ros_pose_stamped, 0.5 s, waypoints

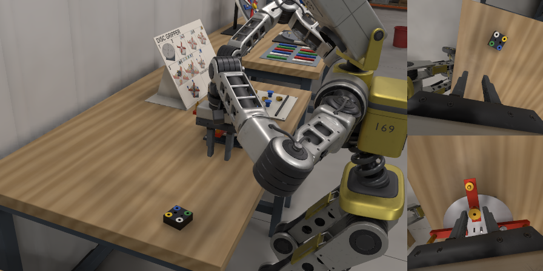R 399 -31 92, 0 0 -100, 100 9 0, 34. L 294 312 164, 0 0 -100, 100 1 0, 33. Base. Camera 12 1158 662, 32 -83 -45, -92 -38 5
right_pose: {position: {x: 0.3992, y: -0.0313, z: 0.0925}, orientation: {x: -0.675, y: -0.738, z: 0.003, w: 0.000}}
right_gripper: {position: 0.0342}
left_pose: {position: {x: 0.2940, y: 0.3118, z: 0.1639}, orientation: {x: -0.704, y: -0.710, z: 0.000, w: 0.002}}
left_gripper: {position: 0.0327}
base: {forward: 0.0000, left: 0.0000, turn_left: 0.000}

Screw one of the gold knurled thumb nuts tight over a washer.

right_pose: {position: {x: 0.3983, y: -0.0304, z: 0.0925}, orientation: {x: -0.372, y: -0.928, z: 0.002, w: 0.000}}
left_pose: {position: {x: 0.2942, y: 0.3116, z: 0.1638}, orientation: {x: -0.704, y: -0.710, z: 0.001, w: 0.003}}
